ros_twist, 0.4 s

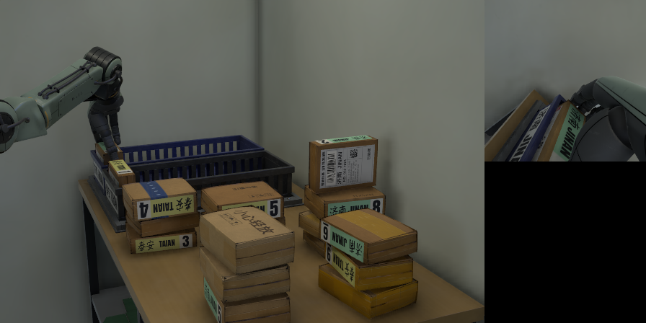R 446 327 102, 18 -2 -98, 13 99 1, 115, tips 19 -13 146, 28 131 145, 5 129 149, -16 125 145. Base. Camera -22 -1221 521, 46 84 -27, 88 -48 -1

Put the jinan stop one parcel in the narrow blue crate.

twist: {linear: {x: 0.001, y: 0.005, z: 0.005}, angular: {x: 0.00, y: 0.00, z: 0.00}}
gripper: {position: 0.115}
thumb: {thumb_x: 0.003, thumb_y: -0.021, thumb_z: -0.005}
index: {index_x: 0.001, index_y: 0.023, index_z: -0.010}
middle: {middle_x: -0.002, middle_y: 0.034, middle_z: -0.005}
ring: {ring_x: 0.000, ring_y: 0.002, ring_z: 0.000}
cmd_vel: {linear: {x: 0.000, y: 0.000}, angular: {z: 0.000}}
